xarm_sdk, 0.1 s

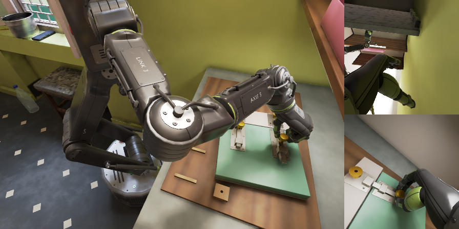R 437 -520 885, 0 2 -100, 75 -66 -1, 18, tips 15 30 124, 24 62 125, 6 64 125, -10 43 56, -22 41 51. L 227 188 798, 62 28 73, -45 89 3, 96, tips 15 12 123, 21 -106 124, 4 -106 125, -13 -107 122, -28 -104 102. Base. Camera -3 -711 1344, 24 65 -72, 92 -38 -3
right.set_servo_cartesian([437.3, -520.2, 884.5, -179.4, -0.7, 48.6])
right.set_gripper_position(160)
right.move_thumb(14.8, 30.2, 123.6)
right.move_index(23.5, 62.4, 124.9)
right.move_middle(5.7, 64.2, 124.6)
right.move_ring(-10.2, 42.5, 56.0)
right.move_little(-21.8, 41.4, 51.0)
left.set_servo_cartesian([227.4, 187.8, 797.7, 2.6, 43.0, 28.5])
left.set_gripper_position(850)
left.move_thumb(15.0, 12.1, 123.1)
left.move_index(21.1, -105.7, 124.2)
left.move_middle(4.0, -106.3, 125.3)
left.move_ring(-12.5, -106.9, 121.6)
left.move_little(-28.1, -104.4, 102.2)
base.move(0.0, 0.0, 0.0)

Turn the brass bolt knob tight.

right.set_servo_cartesian([437.2, -520.4, 884.5, -179.1, -0.2, 22.4])
right.set_gripper_position(21)
right.move_thumb(17.3, 46.2, 118.6)
right.move_index(22.6, 52.9, 122.0)
right.move_middle(5.6, 56.4, 121.7)
right.move_ring(-10.3, 42.7, 55.8)
right.move_little(-21.3, 41.0, 51.2)
left.set_servo_cartesian([227.4, 187.8, 797.7, 2.6, 43.0, 28.4])
base.move(-0.1, 0.0, 0.0)
